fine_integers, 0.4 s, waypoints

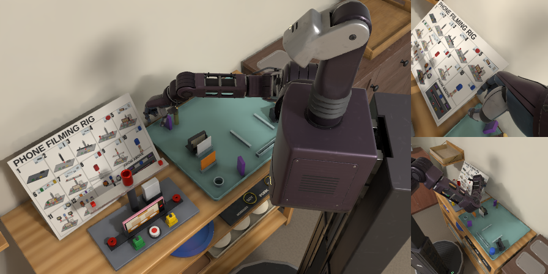R 481 -354 200, 9 13 -99, 96 -29 5, 20, tips 13 17 104, 13 62 105, 5 36 63, -8 34 56, -18 33 50. Base. Camera 188 528 1184, 9 -65 -76, -99 -13 -1
48131,-35426,19979,-24716,-18452,-2245,1976,1289,1685,10406,1298,6198,10505,528,3643,6252,-824,3382,5563,-1806,3289,5027,0,0,0

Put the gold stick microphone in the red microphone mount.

45893,-48800,16882,-28048,-12088,-3278,1993,1299,1664,10407,1291,6201,10502,447,3649,6215,-828,3363,5636,-1757,3296,5066,8,4,0
